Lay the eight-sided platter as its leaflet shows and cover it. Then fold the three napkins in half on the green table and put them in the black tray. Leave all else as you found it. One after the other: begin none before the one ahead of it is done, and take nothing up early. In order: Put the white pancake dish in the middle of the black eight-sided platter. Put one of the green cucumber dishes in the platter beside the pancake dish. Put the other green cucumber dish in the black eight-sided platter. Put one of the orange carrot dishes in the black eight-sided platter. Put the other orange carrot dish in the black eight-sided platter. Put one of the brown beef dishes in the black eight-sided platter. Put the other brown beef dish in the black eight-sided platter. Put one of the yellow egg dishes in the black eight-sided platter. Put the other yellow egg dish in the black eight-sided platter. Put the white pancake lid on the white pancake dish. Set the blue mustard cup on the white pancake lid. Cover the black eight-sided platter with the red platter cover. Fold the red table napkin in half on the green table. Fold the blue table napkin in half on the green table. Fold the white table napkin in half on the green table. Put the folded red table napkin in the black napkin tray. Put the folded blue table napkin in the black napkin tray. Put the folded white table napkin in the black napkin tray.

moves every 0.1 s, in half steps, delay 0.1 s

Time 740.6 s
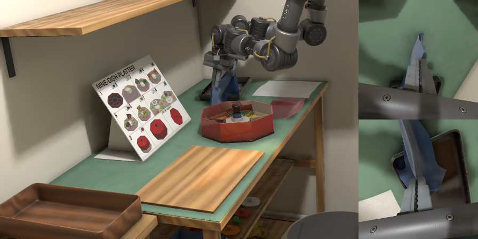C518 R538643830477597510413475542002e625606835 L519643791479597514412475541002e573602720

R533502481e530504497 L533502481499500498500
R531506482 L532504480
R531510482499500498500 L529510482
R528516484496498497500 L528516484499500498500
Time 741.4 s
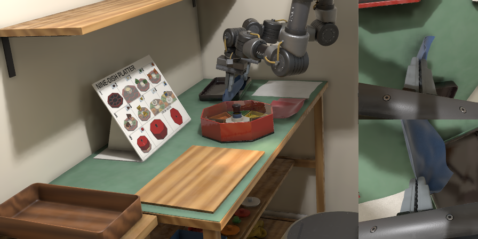C518 R550648823479598507412478542002e637607834 L531647784481597513412478541002e581605711

R526526485498500497500 L526526485498500497500
R526526485496500497500 L526526485498500497500
R526526485496500497500 L524524486
R526526485 L526526485498502497500
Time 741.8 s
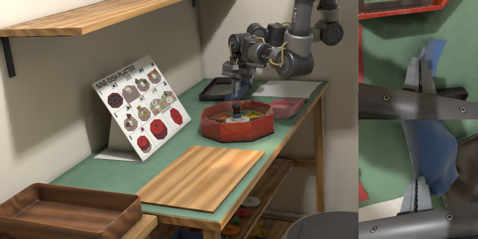C518 R555652820481598505412480543002e641607832 L536652781483598512411480542002e584606707

R524524486498500497500 L524526486
R524524489 L523524487498500497500
R525524488498500497500 L524524486
R524524489500500496500 L525524488498500497500
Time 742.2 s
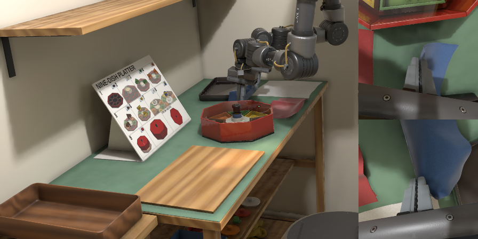C518 R560658817483598503411483543002e646607831 L542658778486598510411482542002e587607704

R523524487 L525524488498500497500
R525524488501500497500 L523524487
R525522488498500497500 L523524487499500498500
R522520490 L524520489499500498500
